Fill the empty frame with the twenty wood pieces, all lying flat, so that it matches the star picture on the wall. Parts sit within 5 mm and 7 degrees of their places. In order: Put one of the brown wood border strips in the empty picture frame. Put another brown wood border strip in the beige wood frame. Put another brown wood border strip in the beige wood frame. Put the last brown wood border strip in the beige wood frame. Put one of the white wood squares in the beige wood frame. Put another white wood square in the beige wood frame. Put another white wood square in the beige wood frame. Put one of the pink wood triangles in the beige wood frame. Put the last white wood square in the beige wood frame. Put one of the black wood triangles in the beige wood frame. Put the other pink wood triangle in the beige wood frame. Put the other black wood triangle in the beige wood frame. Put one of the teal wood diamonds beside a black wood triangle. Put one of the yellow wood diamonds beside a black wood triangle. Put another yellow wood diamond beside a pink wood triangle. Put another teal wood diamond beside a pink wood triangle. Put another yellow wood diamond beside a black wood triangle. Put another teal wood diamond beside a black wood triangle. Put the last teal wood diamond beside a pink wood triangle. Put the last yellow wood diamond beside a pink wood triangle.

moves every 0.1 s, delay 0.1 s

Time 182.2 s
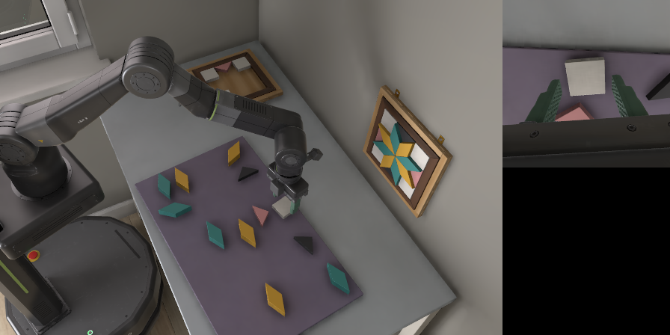C553 R523779437500600500562501422060e445673454

R499512499
R499514499500500500460
R498508499500500500460
R498500500500500499460
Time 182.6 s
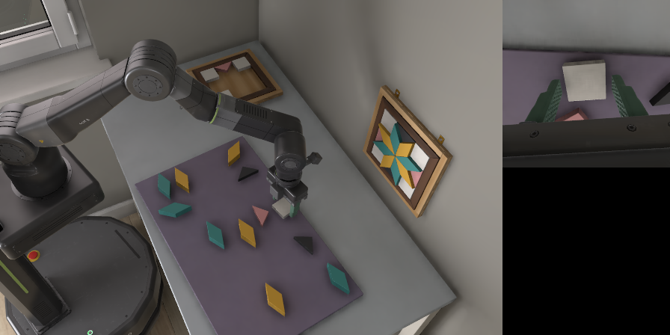C553 R523783437500600500562501422060e446676454

R499498500
hold
R499500500500500500490
R499499500500500500490
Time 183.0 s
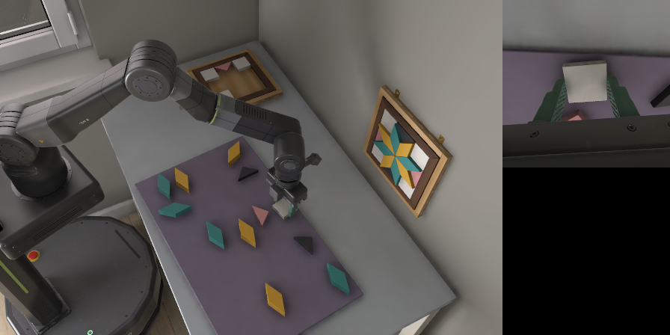C553 R523784437500600500562500422048e446676454

R499499500500500500490
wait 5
R498499501
hold
R498499501
hold
hold
R498485503
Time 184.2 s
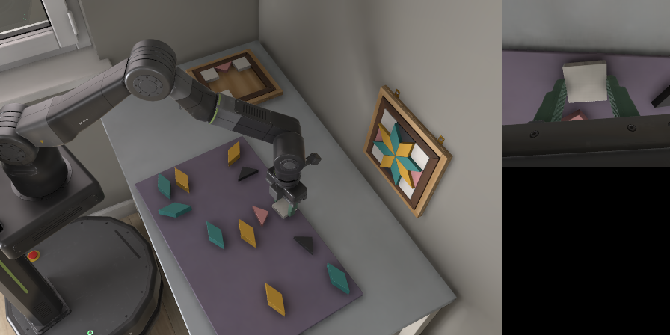C553 R523784437500600500562500422048e446675454

R497473509
R494476532500501500500
R491487556500503500500
R489494569499503500500
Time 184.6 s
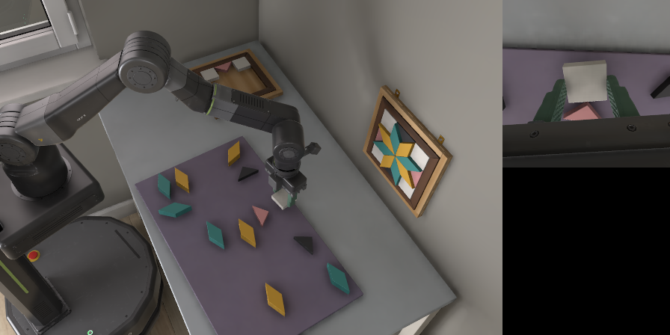C553 R522776443500600501562500421048e443670457

R488497569500503500500
R489499569501503500500
R489499569501503500500
R488500569500503500500
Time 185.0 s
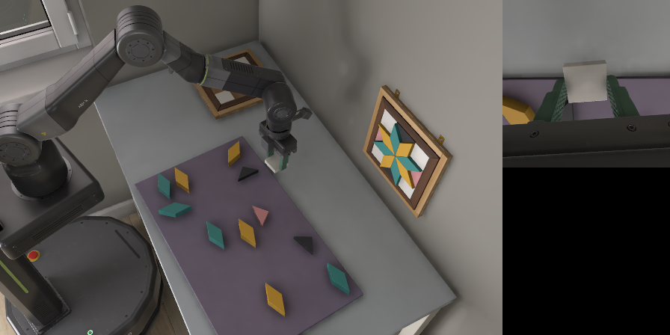C553 R518775473500600500558500419048e439667473

R488499569500503500500
R489499569501503500500
R489499568501503500500
R489499568501503500500
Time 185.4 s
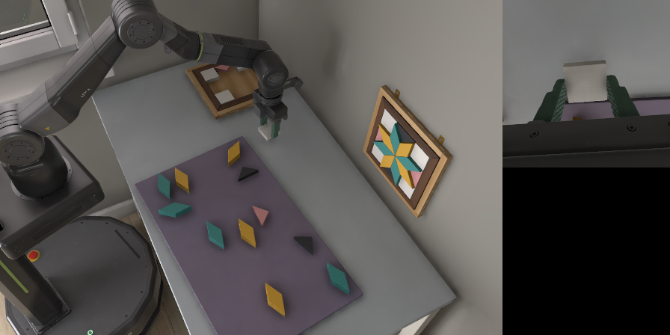C553 R513775503500600500554500416048e435668489

R489499569500503500500
R489499569500503500500
R489499568501503499500
R490499560501503499500
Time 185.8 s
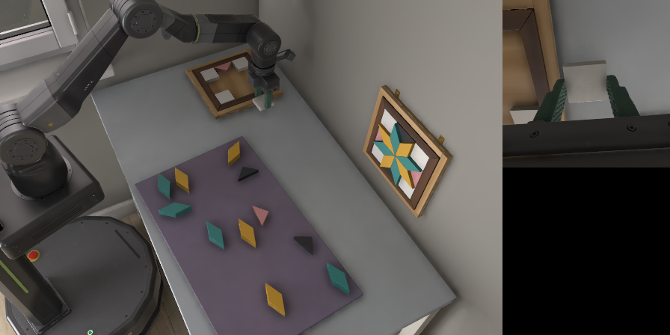C553 R508775533500600499550500413048e431673504

R491500549501503500500
R494503533
R496505519
R498504508
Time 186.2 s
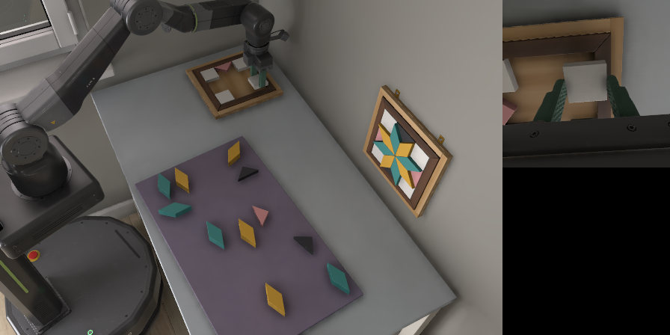C553 R505776555500600500547500412048e428681515

hold
hold
hold
hold
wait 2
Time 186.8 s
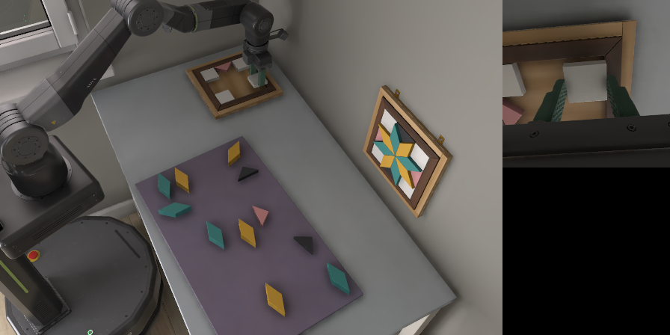C553 R504777557500600501547500412048e428682516

R500499499
hold
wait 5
R497503499
R495508499
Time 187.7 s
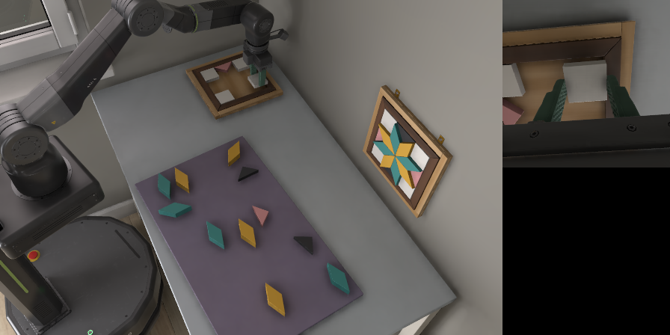C553 R504777557500600501547500412048e428682516

R496510500
R498509500
R501508499
R503506498
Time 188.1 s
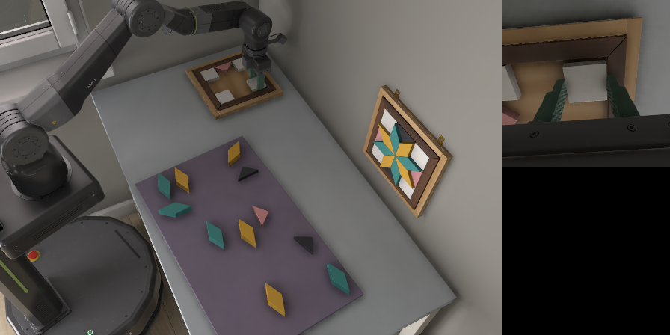C553 R503781557500600501547500412048e429683517

R502503498
hold
hold
R500499499499501500510
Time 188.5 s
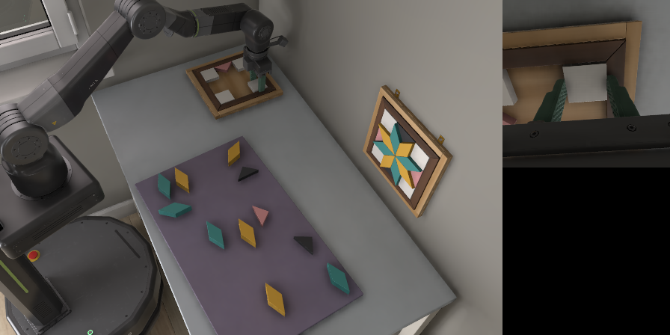C553 R504783556500600501547500412048e429685517

R500499499499501500506
hold
hold
R499499500
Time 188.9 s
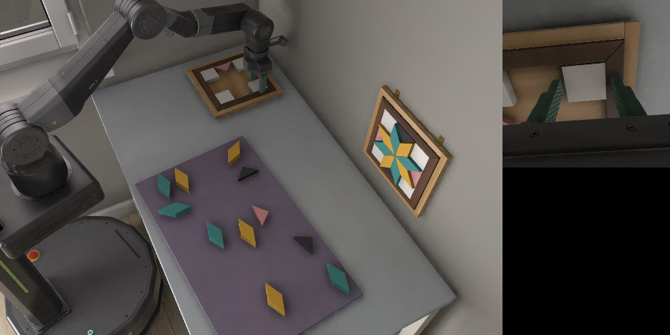C553 R504783556500600500546500411058e430685517

hold
hold
hold
R500487495
R502476487500502500500
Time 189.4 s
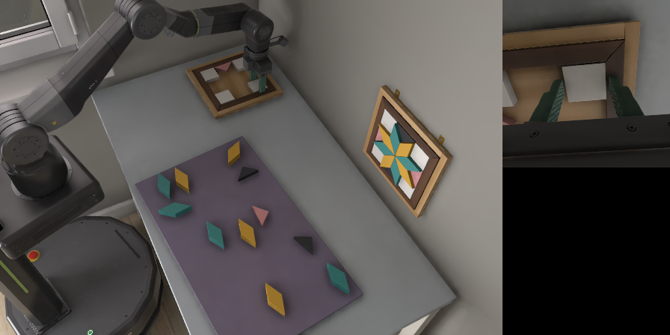C553 R504783556500600500546500411054e430685517

R507479465501508500500
R511491444500514500491
R514497433500517500500
R513498432500517500500
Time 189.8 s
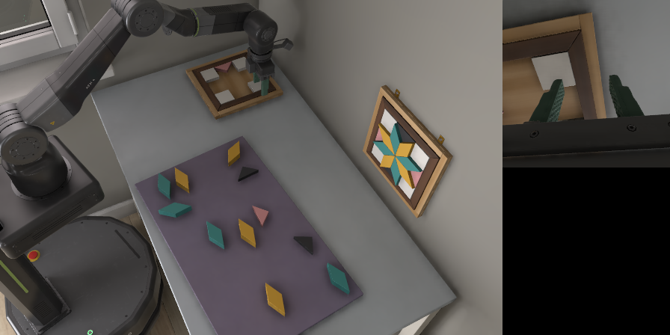C553 R508776542500600500536500407054e431677509

R514499433500517500500
R514499433500517500500
R514499433499517500500
R513499433499516500500
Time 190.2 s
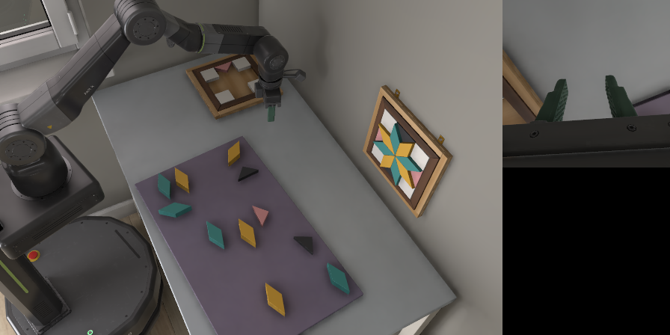C553 R515776513500600501510501401045e435671494

R513499433500516500500
R513499433500517500500
R514499433499517500500
R514499433499517500500
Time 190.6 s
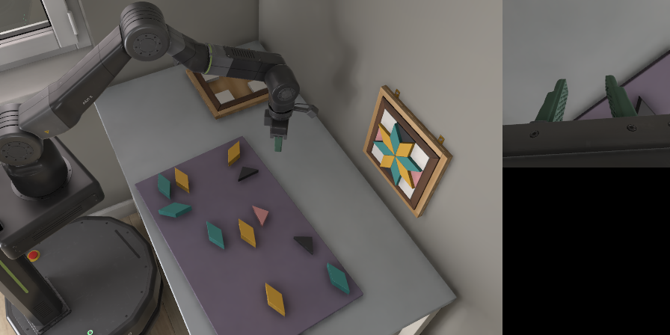C553 R521776484500600501485501401045e440671479

R513499433500517500500
R513499433500516500500
R514499433499516499500
R513499434499517499500
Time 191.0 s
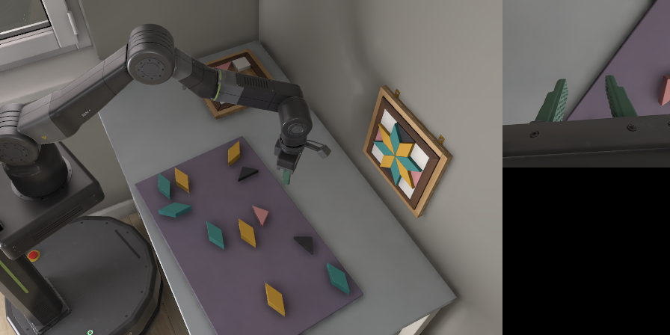C553 R528776454500600501461501408045e445675463

R513498434500517500500
R513499435500516500500
R512501442500514500500
R509503452499512500500
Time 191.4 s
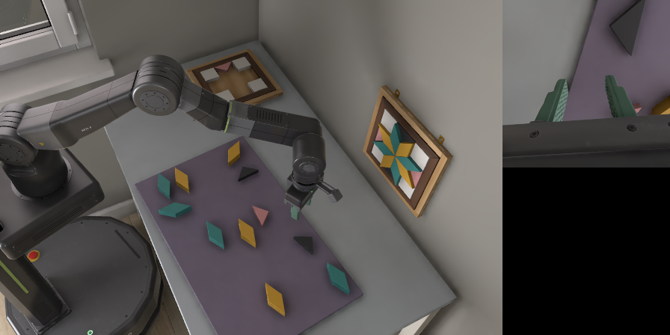C553 R534776425500600501439500421045e450684448

R506506468499509499500
R503508483500506499500
R500505494
R499501499
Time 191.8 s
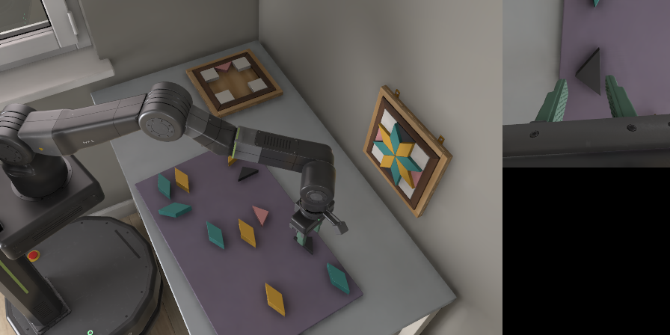C553 R538778411500600500429500429045e453693440

hold
hold
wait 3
R498499501
hold
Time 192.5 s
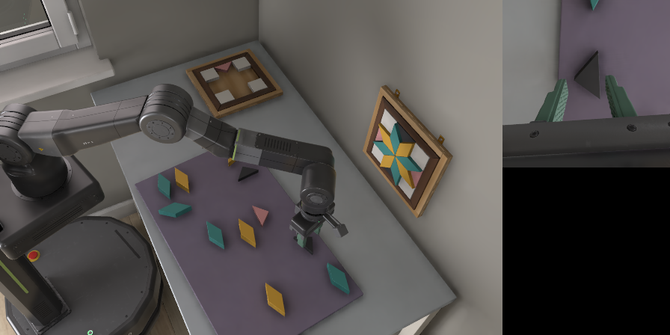C553 R538779410500600500428500430045e454694440

hold
hold
R498508500
R498516499500500500460
R498513499500500500460
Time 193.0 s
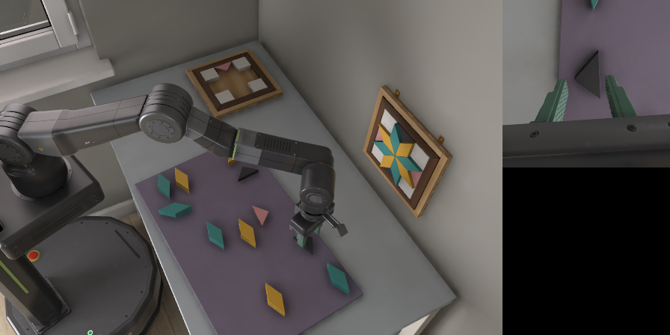C553 R538780410500600500428500430045e454694440

R499502500500500500460
hold
R499499500500500500463
hold
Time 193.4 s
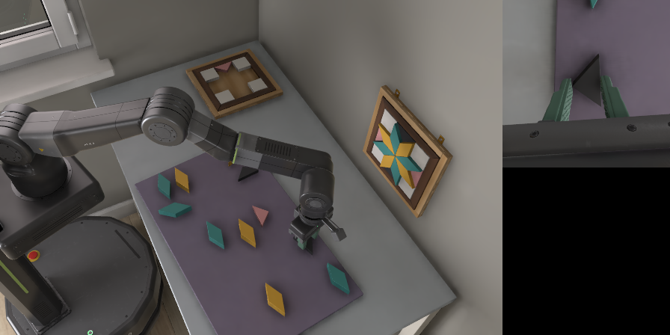C553 R537784410500600500428500430034e454696440

hold
hold
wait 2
R498485502
R495473508
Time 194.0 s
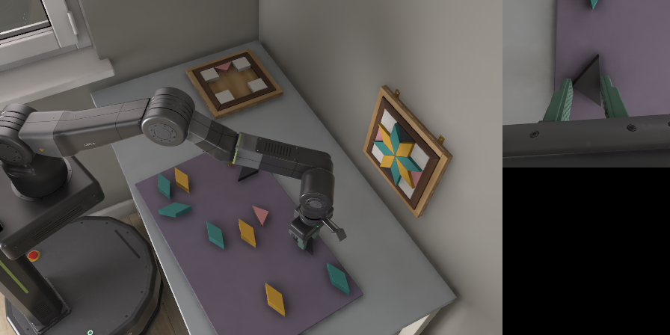C553 R537783410500600500428500430033e454696439

R486475528500501499500
R476487549500503500500
R471493560499504500500
R470497561500504500500
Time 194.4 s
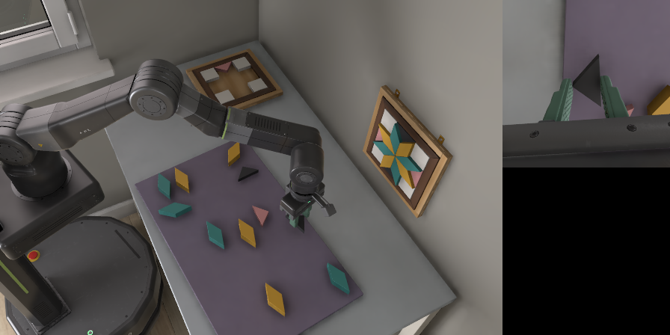C553 R531775425500600500426500432033e449682446

R470498561501503501500
R470499561501503501500
R471499561500504500500
R471499561500504500500
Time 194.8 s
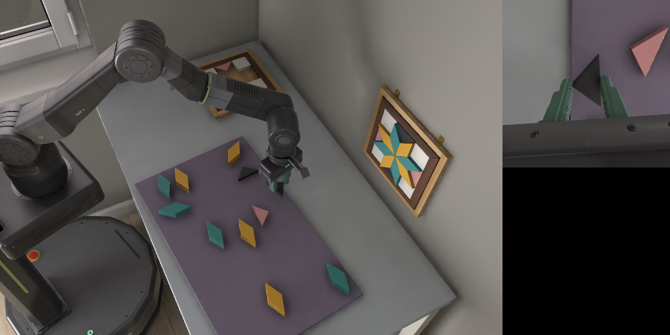C553 R518775451500600500423500436033e441668460

R471499561500503500500
R470499561501503500500
R470498561501503500500
R471499561500503501500
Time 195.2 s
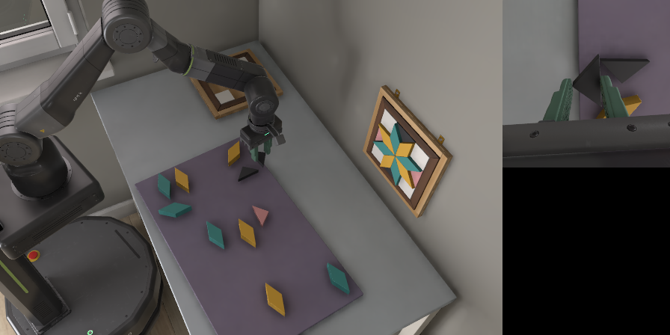C553 R505775478500600500420500441033e433660474

R471499561500504501500
R471499561501504500500
R471498560501503500500
R471499560501503500500
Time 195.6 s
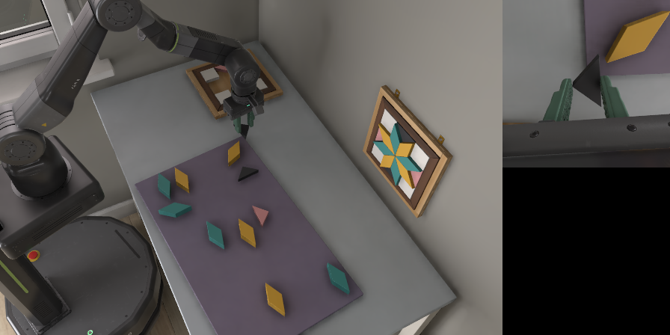C553 R494775501500600500417500445033e425656488

R471500561500503500500
R470499561500503500500
R470499561501504500500
R472499559501504500500
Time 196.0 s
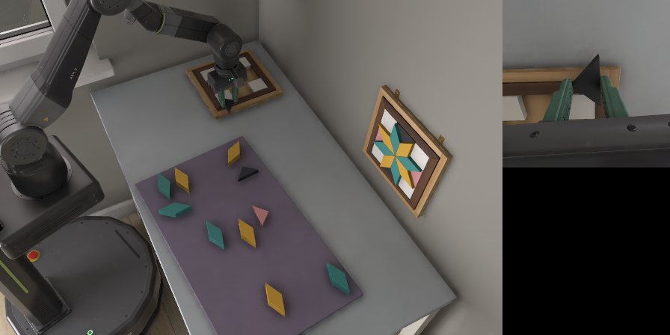C553 R480775531500600500414500449033e417656501

R475500553500503500500
R479501544500502500500
R485503529501502500500
R492505516
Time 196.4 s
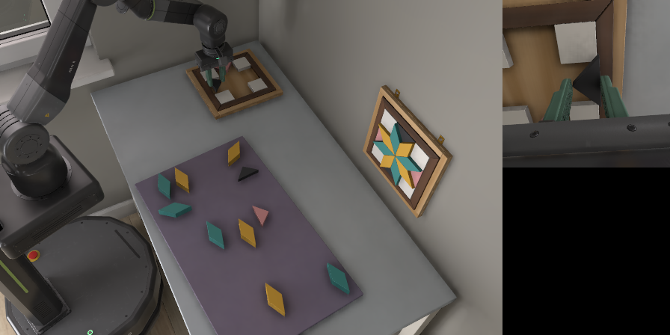C553 R470775553500600500412500453033e410658513

R497504506
hold
hold
hold
hold
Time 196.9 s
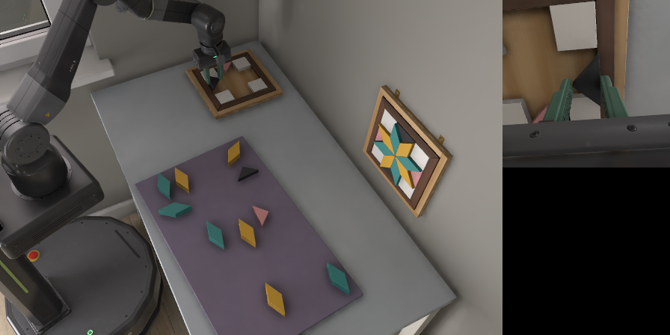C553 R469777555500600500411500454033e409659515

hold
R500499499
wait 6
R501504499
R502509499
R501511499
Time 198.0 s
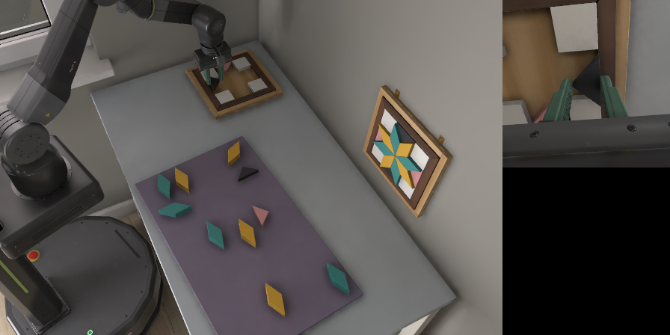C553 R469778555500600500411500454033e409660515

R500509499
R498507499
R497506498
hold
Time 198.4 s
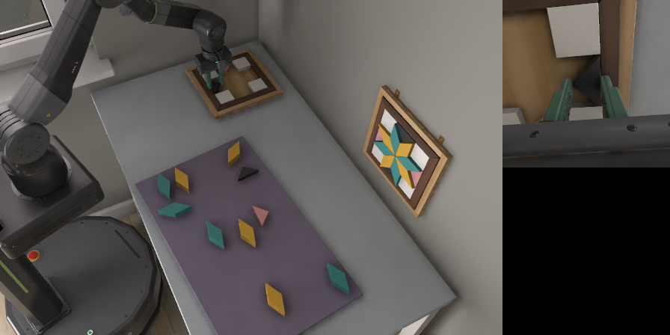C553 R469782555500600500411500454033e411662516

R498501499
hold
hold
R499499499500500501510
R499499499500500501506
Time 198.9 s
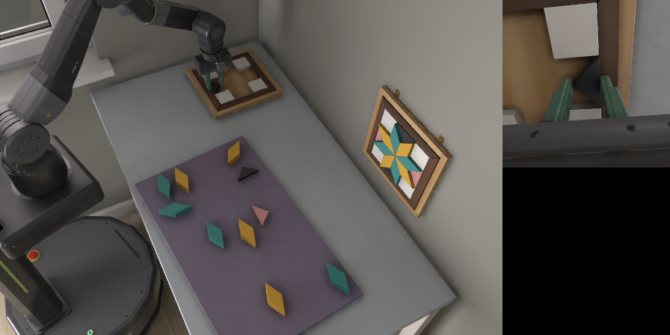C553 R469783555500600500411501454033e411662517

R499499499500500500500
hold
hold
hold
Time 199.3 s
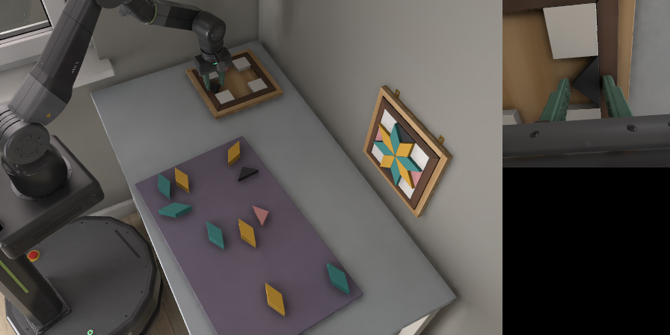C553 R469783555500600500411500454039e411662517

hold
hold
R500487496
R503477488
R509480467500501500500
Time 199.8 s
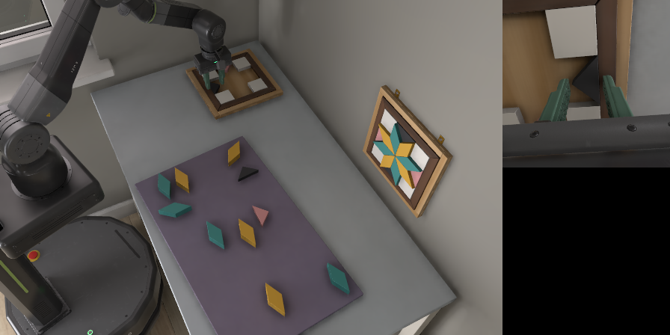C553 R469779554500600500411500454039e410661516

R516491447500501500506
R519497437500501500500
R519498436500501500500
R519499436
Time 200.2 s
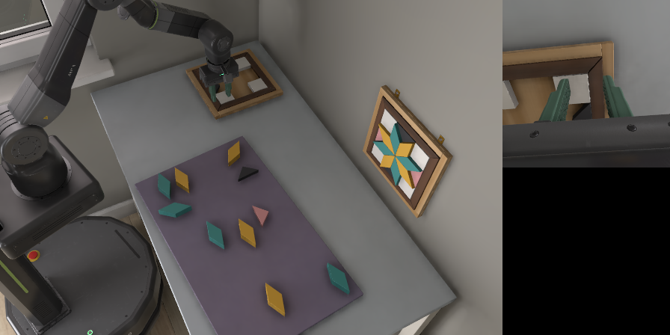C553 R476776531500600501411500455039e413655504

R519499436499501500500
R519499436499502500500
R519499437
R519499437
